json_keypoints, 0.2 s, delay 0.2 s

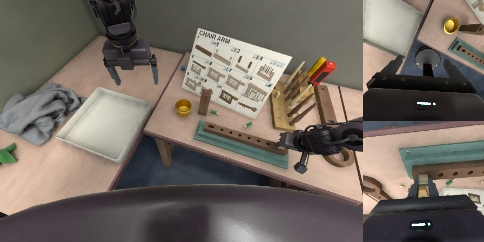R 340 -430 99, 31 -13 -94, 38 93 0, 23. L 488 123 334, 0 0 -100, 0 -100 0, 110. Base. Camera 121 -4 683, 52 -2 -86, -4 -100 0
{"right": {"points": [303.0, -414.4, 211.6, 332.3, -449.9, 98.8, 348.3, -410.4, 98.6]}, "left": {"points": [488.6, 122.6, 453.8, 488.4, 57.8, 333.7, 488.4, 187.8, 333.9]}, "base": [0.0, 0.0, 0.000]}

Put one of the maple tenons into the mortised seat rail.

{"right": {"points": [302.8, -414.8, 192.1, 336.0, -439.4, 79.0, 343.5, -420.8, 79.0]}, "left": {"points": [488.5, 123.4, 454.0, 488.3, 58.6, 333.8, 488.3, 188.6, 334.1]}, "base": [-0.1, 0.1, 0.000]}
